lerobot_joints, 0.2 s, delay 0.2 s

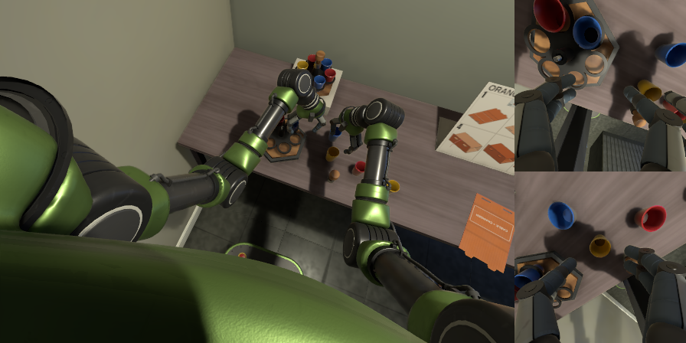R joints -7 18 87 27 -77 134, 612 -111 953, -1 -2 -100, -60 -80 2, 67, tips 0 -43 145, 12 42 147, -12 41 147. L joints -14 23 79 32 -82 122, 610 29 958, -1 3 -100, 29 -96 -3, 68, tips 0 43 146, 12 -42 147, -12 -42 147. Torso joints 735. Base. Camera 90 20 1717, 37 13 -92, 34 -94 0
{"right_j1.pos": -6.8, "right_j2.pos": 17.8, "right_j3.pos": 86.5, "right_j4.pos": 27.4, "right_j5.pos": -76.7, "right_j6.pos": 133.6, "right_grip.pos": 53, "right_thumb_x.pos": 0.0, "right_thumb_y.pos": -42.8, "right_thumb_z.pos": 145.2, "right_index_x.pos": 11.5, "right_index_y.pos": 41.6, "right_index_z.pos": 146.7, "right_middle_x.pos": -11.5, "right_middle_y.pos": 41.5, "right_middle_z.pos": 146.6, "left_j1.pos": -14.3, "left_j2.pos": 23.4, "left_j3.pos": 79.1, "left_j4.pos": 32.4, "left_j5.pos": -81.8, "left_j6.pos": 122.5, "left_grip.pos": 54, "left_thumb_x.pos": 0.0, "left_thumb_y.pos": 42.9, "left_thumb_z.pos": 145.8, "left_index_x.pos": 11.5, "left_index_y.pos": -42.0, "left_index_z.pos": 146.6, "left_middle_x.pos": -11.5, "left_middle_y.pos": -42.4, "left_middle_z.pos": 147.2, "t1.pos": 735.1, "forward.pos": 0.0, "left.pos": 0.0, "turn_left.pos": 0.0}

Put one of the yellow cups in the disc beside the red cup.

{"right_j1.pos": 7.5, "right_j2.pos": 14.0, "right_j3.pos": 91.4, "right_j4.pos": 35.4, "right_j5.pos": -89.5, "right_j6.pos": 115.8, "right_grip.pos": 54, "right_thumb_x.pos": 0.0, "right_thumb_y.pos": -43.0, "right_thumb_z.pos": 145.2, "right_index_x.pos": 11.5, "right_index_y.pos": 42.0, "right_index_z.pos": 146.7, "right_middle_x.pos": -11.5, "right_middle_y.pos": 41.8, "right_middle_z.pos": 146.6, "left_j1.pos": -25.9, "left_j2.pos": 28.3, "left_j3.pos": 68.3, "left_j4.pos": 26.8, "left_j5.pos": -68.6, "left_j6.pos": 133.4, "left_grip.pos": 54, "left_thumb_x.pos": 0.0, "left_thumb_y.pos": 43.1, "left_thumb_z.pos": 145.8, "left_index_x.pos": 11.5, "left_index_y.pos": -42.4, "left_index_z.pos": 146.6, "left_middle_x.pos": -11.5, "left_middle_y.pos": -42.8, "left_middle_z.pos": 147.2, "t1.pos": 735.1, "forward.pos": 0.0, "left.pos": -0.1, "turn_left.pos": 0.0}
